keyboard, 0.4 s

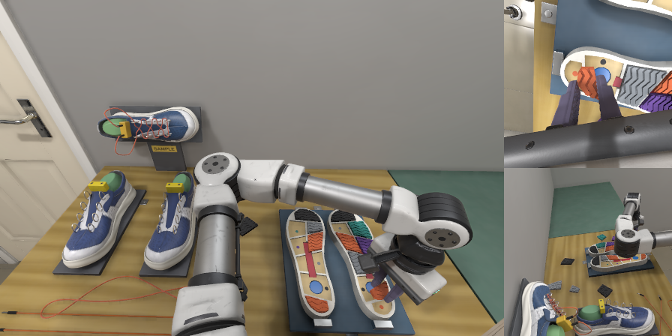R 276 491 213, 0 100 -1, -42 0 91, 23. Base. Camera 1369, 0 62 78, 100 0 0

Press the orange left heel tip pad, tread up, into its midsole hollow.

> d2 f10 s19 e10 x10
